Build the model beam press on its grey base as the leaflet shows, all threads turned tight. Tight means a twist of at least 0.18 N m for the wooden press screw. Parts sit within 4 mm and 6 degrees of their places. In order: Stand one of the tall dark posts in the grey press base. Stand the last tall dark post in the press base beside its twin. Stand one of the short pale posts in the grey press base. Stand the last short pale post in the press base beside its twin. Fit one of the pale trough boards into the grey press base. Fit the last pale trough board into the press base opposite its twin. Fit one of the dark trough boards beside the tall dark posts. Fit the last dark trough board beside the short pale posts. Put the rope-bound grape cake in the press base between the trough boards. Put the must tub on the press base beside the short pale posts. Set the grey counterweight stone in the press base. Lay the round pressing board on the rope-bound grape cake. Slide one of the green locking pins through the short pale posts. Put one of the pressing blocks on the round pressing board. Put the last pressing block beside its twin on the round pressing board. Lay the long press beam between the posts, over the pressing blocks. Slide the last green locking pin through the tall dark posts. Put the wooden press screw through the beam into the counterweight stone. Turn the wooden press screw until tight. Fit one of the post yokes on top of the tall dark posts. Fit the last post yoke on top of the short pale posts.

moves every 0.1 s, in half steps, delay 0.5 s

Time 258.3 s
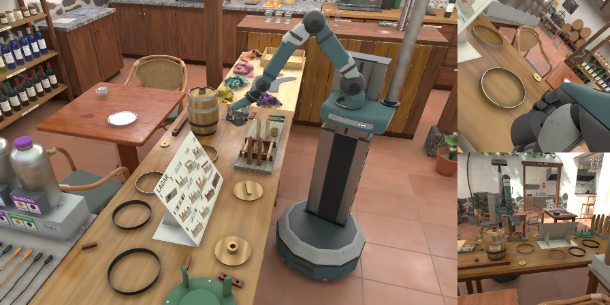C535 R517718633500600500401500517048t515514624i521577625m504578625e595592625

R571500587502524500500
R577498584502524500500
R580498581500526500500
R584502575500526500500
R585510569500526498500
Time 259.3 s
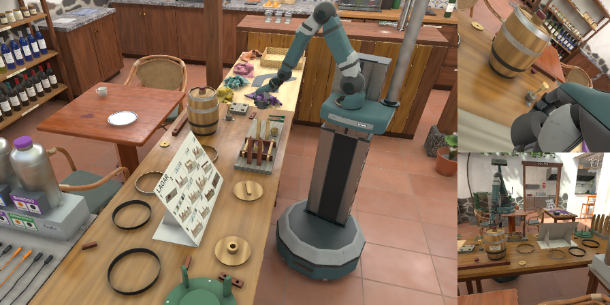C535 R553719679500600500420500560048t515514624i521577625m504578625e610587643

R502510502500500500500
hold
hold
R500498500
hold
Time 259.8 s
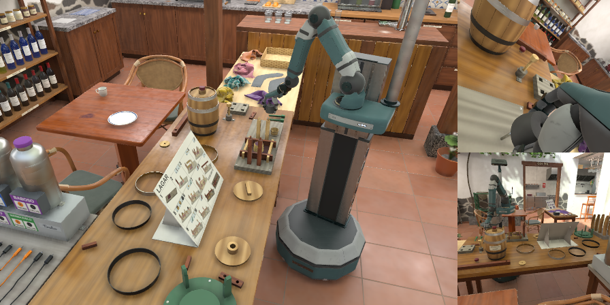C535 R563733686500600500426500567048t515514624i521577625m504578625e603596654

R502498500
hold
hold
R488510504500498500500
R477520505
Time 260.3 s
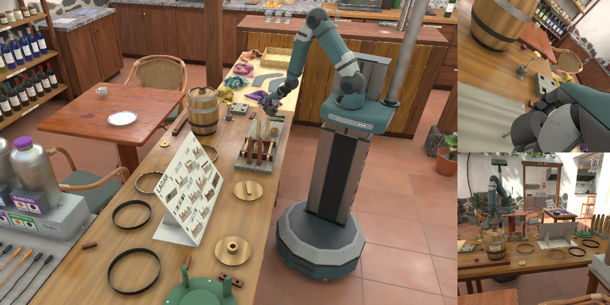C535 R563734686500600500426500568048t515514624i521577625m504578625e603596654

R480524503500498500500
R492520501
R500510498
hold
R500500500
hold
